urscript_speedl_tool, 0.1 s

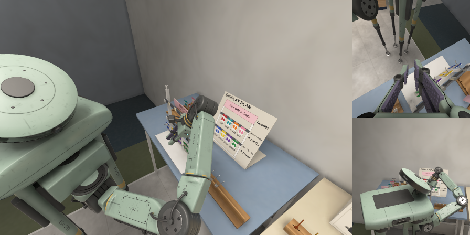R -55 517 522, -56 81 17, 1 -19 98, 14. Base. Camera 747, -4 60 80, 100 7 0

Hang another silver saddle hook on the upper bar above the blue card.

speedl(in_tool([-0.192, -0.145, -0.038, 0.27, -0.22, -0.56]), a=5)
rq_move(225)
set_base([0.000, 0.000, 0.00])
